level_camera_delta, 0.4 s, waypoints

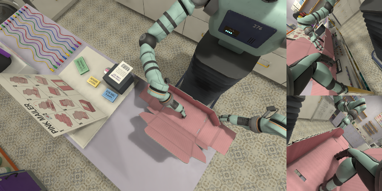R 102 727 169, 2 100 -2, 81 -3 -58, 81, tips 13 -8 103, 18 89 104, 4 89 105. L 346 715 104, 3 100 2, 96 -2 -30, 69, tips 13 2 104, 18 -80 105, 4 -80 105. Base. Camera 1591, -8 94 33, 100 9 0

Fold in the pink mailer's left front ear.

R498506502501501500490t499502500i500500500m500493501 L450491501513499496501t500500500i500499501m500499500 B500500500
